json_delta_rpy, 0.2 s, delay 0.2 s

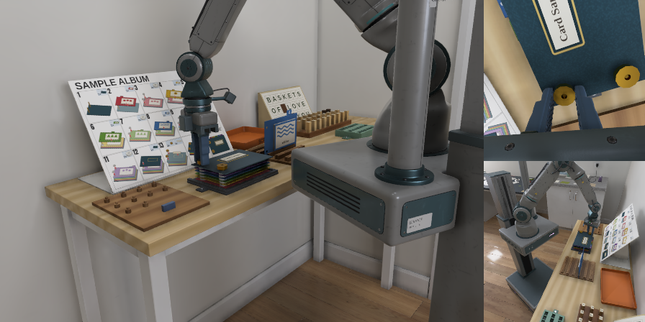R 375 353 65, 0 0 -100, -99 -16 0, 25. Base. Camera -525 623 338, 88 -37 -29, -40 -92 -4

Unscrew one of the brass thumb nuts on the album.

{"arm": {"position": {"x": 1.2, "y": -0.5, "z": 0.0}, "rotation": {"roll": 0.0, "pitch": 0.0, "yaw": 25.7}, "grip": 0.00}}
